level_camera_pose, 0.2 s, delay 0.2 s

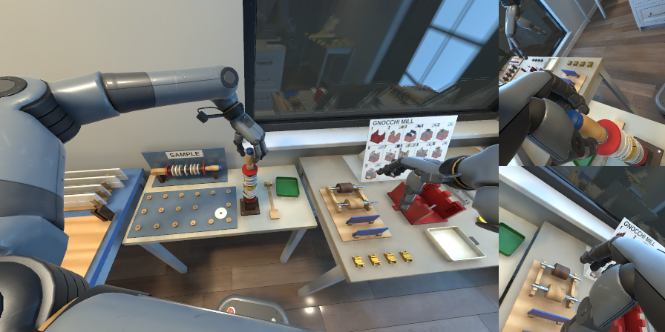R 399 377 269, 0 100 0, 15 0 99, 96, tips 17 -13 122, 29 106 123, 6 107 125, -18 107 121. L 0 382 403, 0 100 1, -87 0 49, 33, tips 17 -22 123, 26 -72 125, 6 -72 125, -13 -40 67. Head 8 47. Camera 716, 0 73 68, 100 0 0
R600594317500600500515500599096t500500500i500500500m500500500r500500500 L500596351500600501413500549033t500500500i500500500m500500500r500500500 E500500

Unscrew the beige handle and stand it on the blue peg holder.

L500596351500600501491499600033t500501500
